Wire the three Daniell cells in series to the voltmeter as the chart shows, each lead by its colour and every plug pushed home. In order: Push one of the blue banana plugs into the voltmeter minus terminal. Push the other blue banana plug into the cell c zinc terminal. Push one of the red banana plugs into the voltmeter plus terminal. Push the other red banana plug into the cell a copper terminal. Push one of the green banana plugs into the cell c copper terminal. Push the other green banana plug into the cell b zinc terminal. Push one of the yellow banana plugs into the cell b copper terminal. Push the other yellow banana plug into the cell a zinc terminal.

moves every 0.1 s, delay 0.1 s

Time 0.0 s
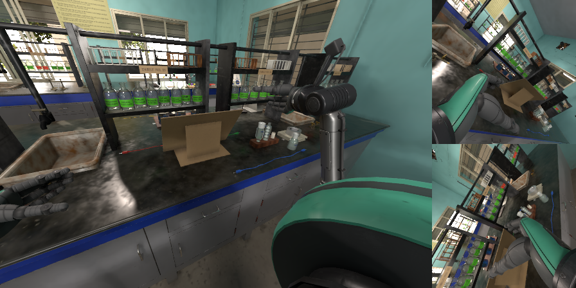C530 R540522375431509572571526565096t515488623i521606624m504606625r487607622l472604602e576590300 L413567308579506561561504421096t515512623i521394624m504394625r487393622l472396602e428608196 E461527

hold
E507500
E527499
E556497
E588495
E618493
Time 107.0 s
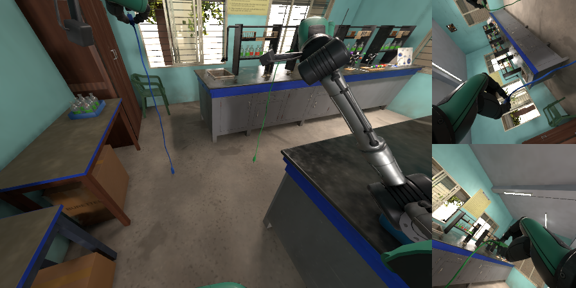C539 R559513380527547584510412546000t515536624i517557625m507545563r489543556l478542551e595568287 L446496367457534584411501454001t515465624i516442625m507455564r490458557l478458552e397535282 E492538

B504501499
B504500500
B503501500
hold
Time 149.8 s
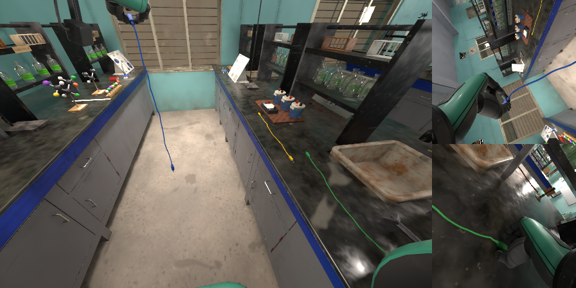C539 R635635270502600491599500517019t515523624i515571625m507544568r490541560l478539555e574588192 L446496367457534584411501454001t515465624i516442625m507455564r490458557l478458552e397535282 E492538

Rt500503501i500497501m500500502r500500502l501500502
Ri500498500m500500502r500500502
Rt500505499i501495499r500499503l500500503
Rt500501500i500499500r500500502l500500502
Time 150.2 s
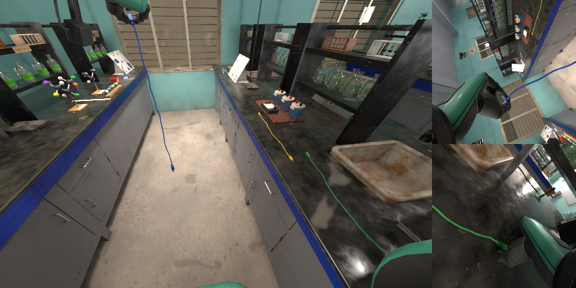C539 R635635270502600491599500517017t515525625i515569626m507544573r490541564l478540557e574588192 L446496367457534584411501454001t515465624i516442625m507455564r490458557l478458552e397535282 E492538

Rr500500501
hold
hold
Rt500499500
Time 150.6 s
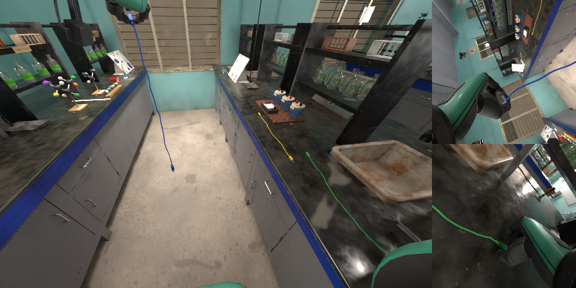C539 R635635270502600491599500517015t515526625i515568626m507544574r490541566l478540559e574588192 L446496367457534584411501454001t515465624i516442625m507455564r490458557l478458552e397535282 E492538

hold
Rt500498500
Rt500499500
hold
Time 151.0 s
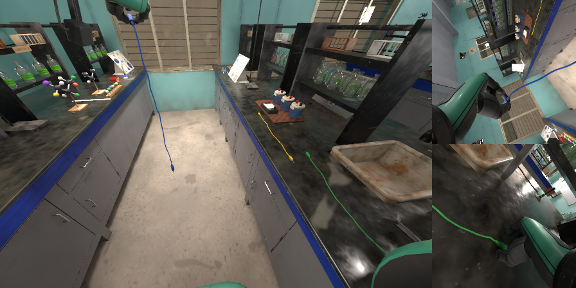C539 R635635270502600491599500517016t515525625i515568626m507544574r490541566l478540559e574588192 L446496367457534584411501454001t515465624i516442625m507455564r490458557l478458552e397535282 E492538

hold
hold
hold
hold
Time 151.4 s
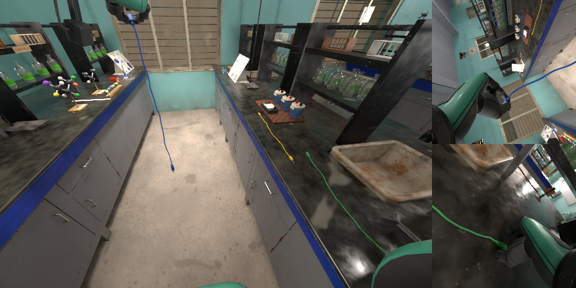C539 R635635270502600491599500517016t515525625i515568626m507544574r490541566l478540559e574588192 L446496367457534584411501454001t515465624i516442625m507455564r490458557l478458552e397535282 E492538

hold
hold
hold
hold
hold
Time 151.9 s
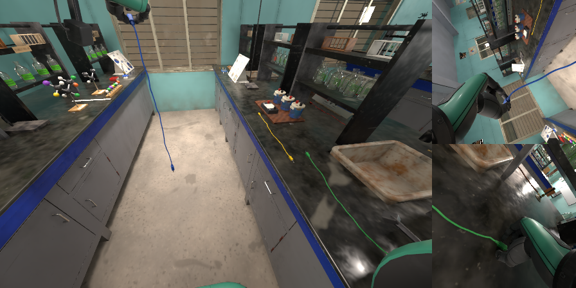C539 R635635270502600491599500517016t515525625i515568626m507544574r490541566l478540559e574588192 L446496367457534584411501454001t515465624i516442625m507455564r490458557l478458552e397535282 E492538

hold
hold
hold
hold
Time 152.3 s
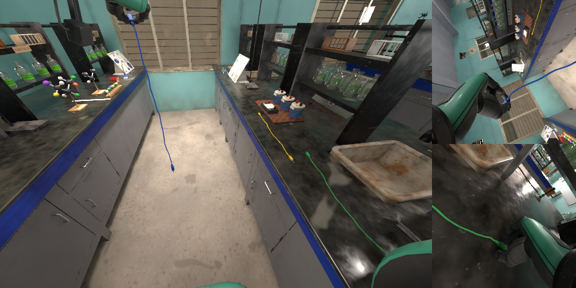C539 R635635270502600491599500517016t515525625i515568626m507544574r490541566l478540559e574588192 L446496367457534584411501454001t515465624i516442625m507455564r490458557l478458552e397535282 E492538

hold
hold
hold
hold
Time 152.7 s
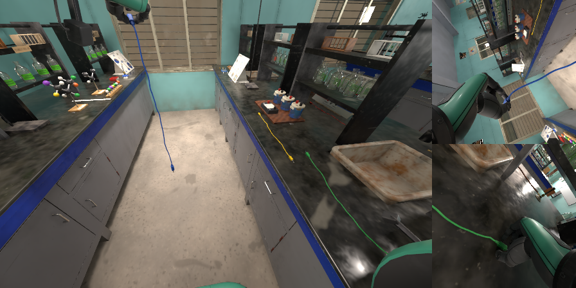C539 R635635270502600491599500517016t515525625i515568626m507544574r490541566l478540559e574588192 L446496367457534584411501454001t515465624i516442625m507455564r490458557l478458552e397535282 E492538

hold
hold
hold
hold
hold
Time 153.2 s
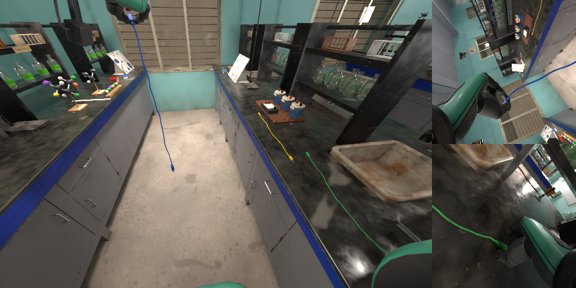C539 R635635270502600491599500517016t515525625i515568626m507544574r490541566l478540559e574588192 L446496367457534584411501454001t515465624i516442625m507455564r490458557l478458552e397535282 E492538

hold
hold
hold
hold
hold
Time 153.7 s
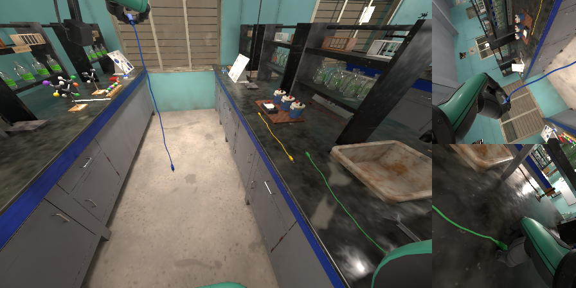C539 R635635270502600491599500517016t515525625i515568626m507544574r490541566l478540559e574588192 L446496367457534584411501454001t515465624i516442625m507455564r490458557l478458552e397535282 E492538

hold
hold
hold
hold
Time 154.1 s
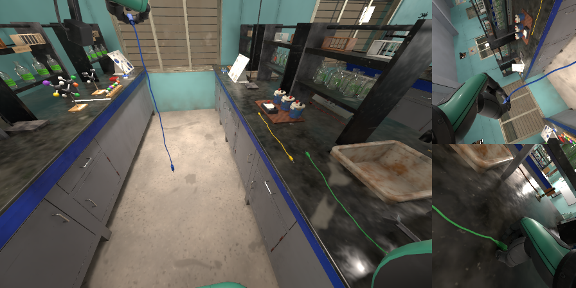C539 R635635270502600491599500517016t515525625i515568626m507544574r490541566l478540559e574588192 L446496367457534584411501454001t515465624i516442625m507455564r490458557l478458552e397535282 E492538

hold
hold
hold
hold
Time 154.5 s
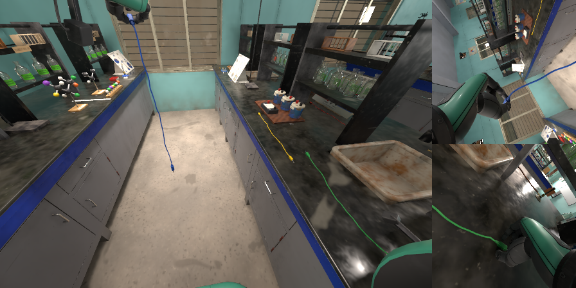C539 R635635270502600491599500517016t515525625i515568626m507544574r490541566l478540559e574588192 L446496367457534584411501454001t515465624i516442625m507455564r490458557l478458552e397535282 E492538

hold
hold
hold
hold
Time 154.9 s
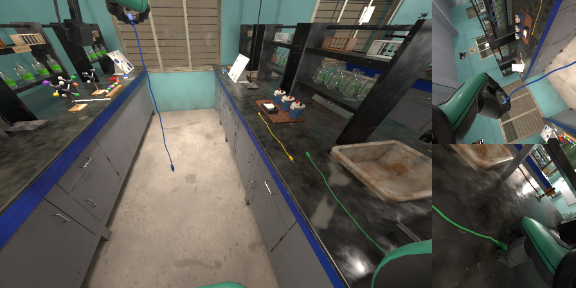C539 R635635270502600491599500517016t515525625i515568626m507544574r490541566l478540559e574588192 L446496367457534584411501454001t515465624i516442625m507455564r490458557l478458552e397535282 E492538

hold
hold
hold
hold
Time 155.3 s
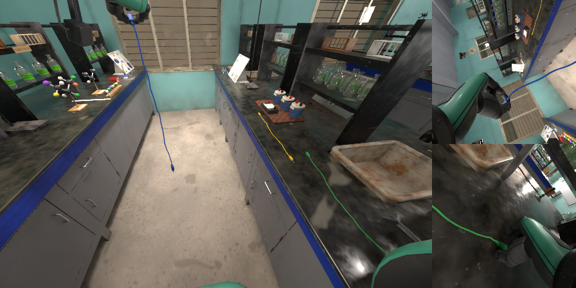C539 R635635270502600491599500517016t515525625i515568626m507544574r490541566l478540559e574588192 L446496367457534584411501454001t515465624i516442625m507455564r490458557l478458552e397535282 E492538

hold
hold
hold
hold
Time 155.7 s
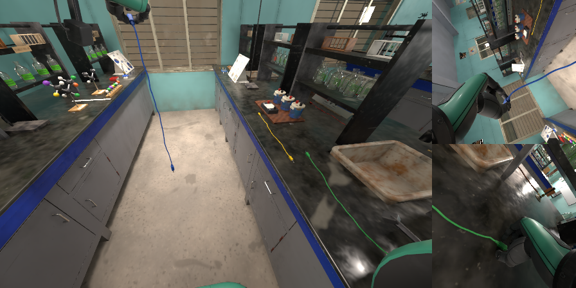C539 R635635270502600491599500517016t515525625i515568626m507544574r490541566l478540559e574588192 L446496367457534584411501454001t515465624i516442625m507455564r490458557l478458552e397535282 E492538

hold
hold
hold
hold
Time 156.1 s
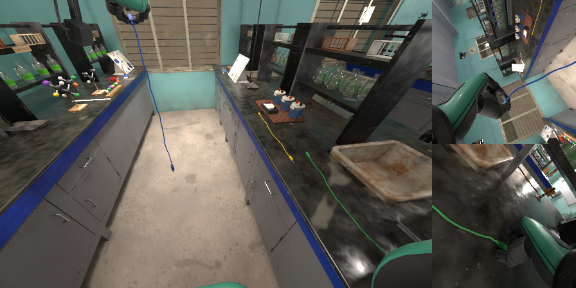C539 R635635270502600491599500517016t515525625i515568626m507544574r490541566l478540559e574588192 L446496367457534584411501454001t515465624i516442625m507455564r490458557l478458552e397535282 E492538

hold
hold
hold
hold
hold
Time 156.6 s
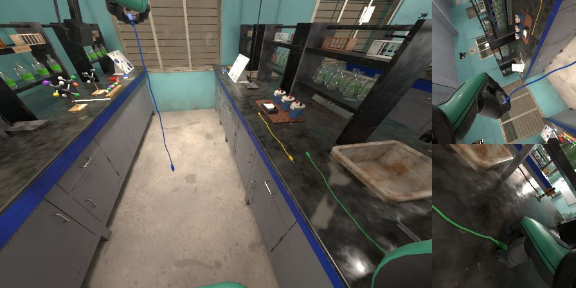C539 R635635270502600491599500517016t515525625i515568626m507544574r490541566l478540559e574588192 L446496367457534584411501454001t515465624i516442625m507455564r490458557l478458552e397535282 E492538

hold
hold
hold
hold
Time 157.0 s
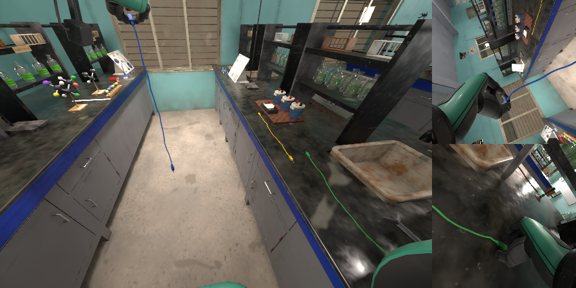C539 R635635270502600491599500517016t515525625i515568626m507544574r490541566l478540559e574588192 L446496367457534584411501454001t515465624i516442625m507455564r490458557l478458552e397535282 E492538

hold
hold
hold
hold
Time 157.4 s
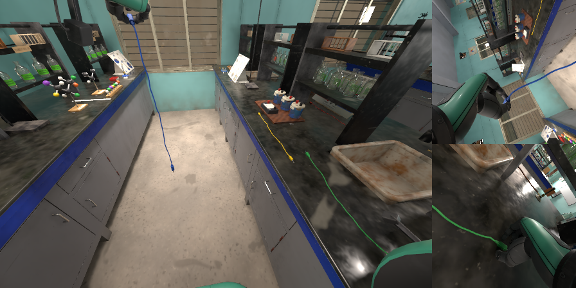C539 R635635270502600491599500517016t515525625i515568626m507544574r490541566l478540559e574588192 L446496367457534584411501454001t515465624i516442625m507455564r490458557l478458552e397535282 E492538

hold
hold
hold
hold
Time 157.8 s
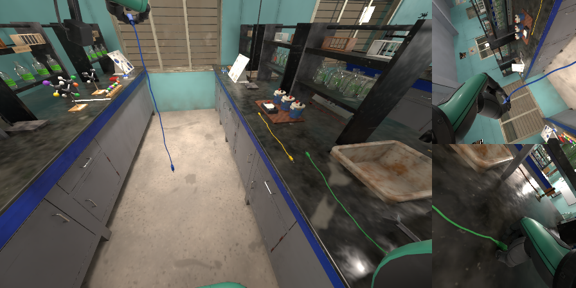C539 R635635270502600491599500517016t515525625i515568626m507544574r490541566l478540559e574588192 L446496367457534584411501454001t515465624i516442625m507455564r490458557l478458552e397535282 E492538

R500489500
R500477500
R501466500
R502461500501500498500
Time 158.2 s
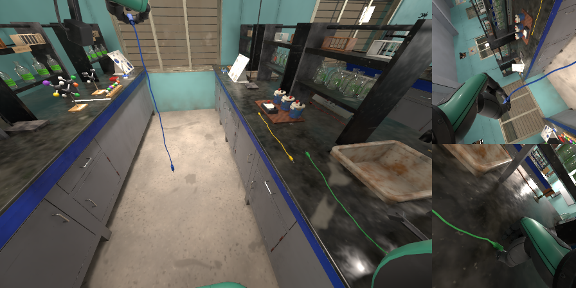C539 R635629270502600492599500517016t515525625i515568626m507544574r490541566l478540559e575588192 L446496367457534584411500454001t515465624i516442625m507455564r490458557l478458552e397535282 E492538

R506456498502500494500e507493496
R511453497503501491500e506492494
R517452495503501490500e508492496
R522452494503501490500e510493498
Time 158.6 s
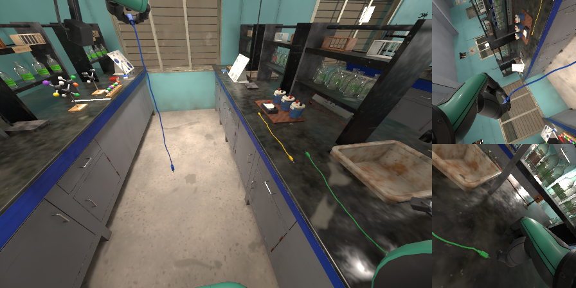C539 R639611269511599495598490516016t515525625i515568626m507544574r490541566l478540559e577586191 L446496367457534584411500454001t515465624i516442625m507455564r490458557l478458552e397535282 E492538

R525454493503500491500e512493501
R527454494503500493500e515493503
R528455493502500493500
R530456492502500492500
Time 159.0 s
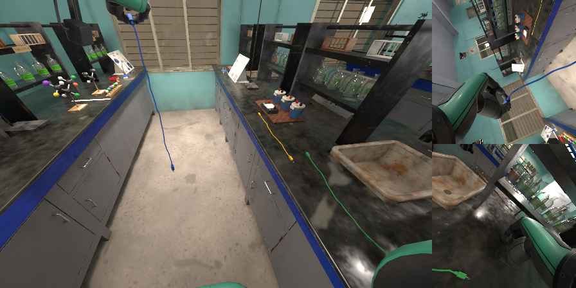C539 R649592267522598498596479516016t515525625i515568626m507544574r490541566l478540559e582583191 L446496367457534584411501454001t515465624i516442625m507455564r490458557l478458552e397535282 E492538

R532458492503501491500
R534460491504501490500e513493503
R536463491504501489500e511492501
R536466490503500488500
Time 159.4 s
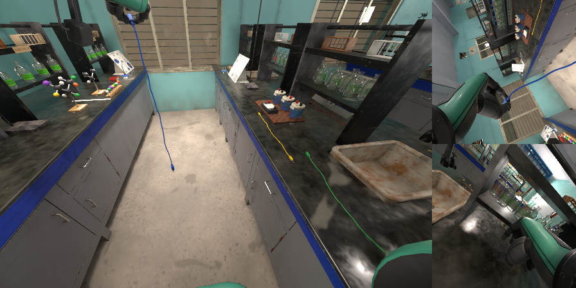C539 R663576263534594502593466514016t515525625i515568626m507544574r490541566l478540559e588580193 L446496367457534584411501454001t515465624i516442625m507455564r490458557l478458552e397535282 E492538

R533473491503500488500
R527482492504501488500
R517494495503501490500
R507504498502501493500
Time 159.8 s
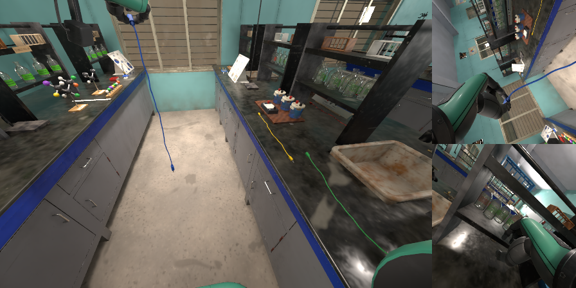C539 R676566260548587506587451511016t515525625i515568626m507544574r490541566l478540559e591579194 L446496367457534584411500454001t515465624i516442625m507455564r490458557l478458552e397535282 E492538

R500506500
hold
hold
hold
